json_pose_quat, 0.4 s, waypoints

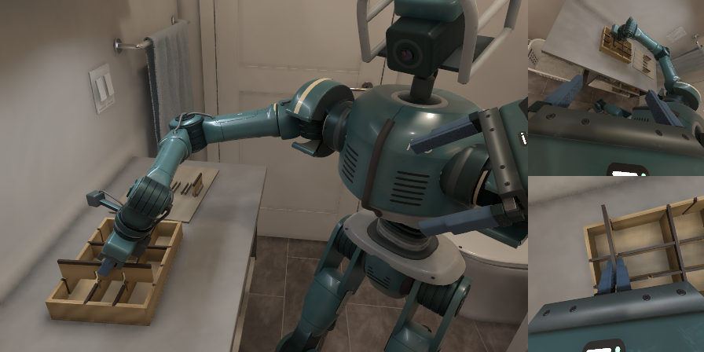R 557 -323 954, 37 -38 -85, -72 -69 0, 4. L 314 156 1276, 27 -76 -59, -72 -57 41, 110. Base. Camera 725 300 1502, -60 -62 -50, -73 68 3
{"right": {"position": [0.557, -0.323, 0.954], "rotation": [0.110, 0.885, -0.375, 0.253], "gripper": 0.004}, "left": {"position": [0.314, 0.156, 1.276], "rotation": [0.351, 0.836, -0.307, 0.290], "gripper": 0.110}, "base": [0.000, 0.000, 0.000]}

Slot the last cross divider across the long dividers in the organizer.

{"right": {"position": [0.559, -0.325, 0.947], "rotation": [0.109, 0.884, -0.379, 0.253], "gripper": 0.000}, "base": [0.000, 0.000, 0.001]}
